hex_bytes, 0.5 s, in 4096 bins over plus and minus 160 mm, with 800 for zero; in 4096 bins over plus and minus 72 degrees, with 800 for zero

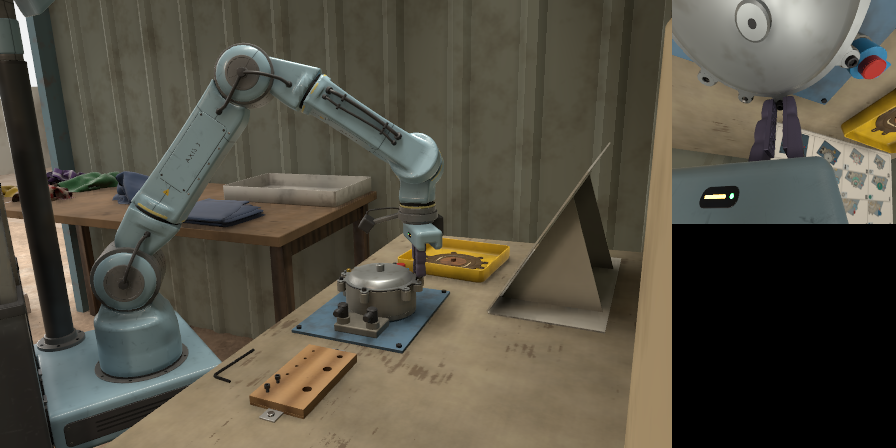R 137 322 934, 1 100 -1, -12 1 99, 9. Base. Camera 405, -1 24 97, 100 4 0

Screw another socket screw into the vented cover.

84C7D28007F580083AD66800800800
